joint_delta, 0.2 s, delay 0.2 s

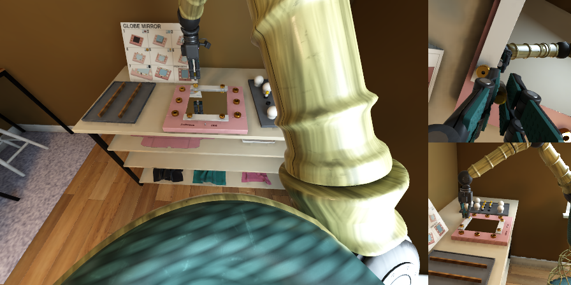R joints 139 -5 -1 83 6 -56 104, 855 -176 125, 0 0 -100, -97 25 0, 12. Torso joints 460. Base. Head -19 52. Camera 121 -25 521, 58 -20 -79, -33 -94 0

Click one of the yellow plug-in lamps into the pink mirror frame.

R452473509455514508521488 B500500500 E500500
